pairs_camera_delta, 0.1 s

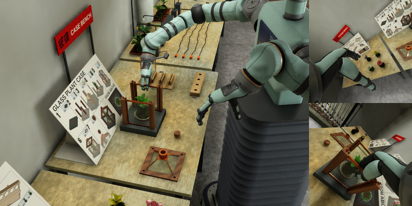R -35 -70 1497, -2 87 49, -27 47 -84, 6, tips 13 30 104, 18 49 105, 3 49 106. L 167 39 855, 2 79 61, 100 -7 5, 81, tips 13 10 103, 18 -89 104, 3 -89 105. Base. Camera 1007, -2 -79 -61

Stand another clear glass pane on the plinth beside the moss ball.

R: position x=+0 y=+0 z=+0 grip=+8 thumb thumb_x=+0 thumb_y=-4 thumb_z=+0 index index_x=+0 index_y=+3 index_z=+0 middle middle_x=+0 middle_y=+4 middle_z=+0
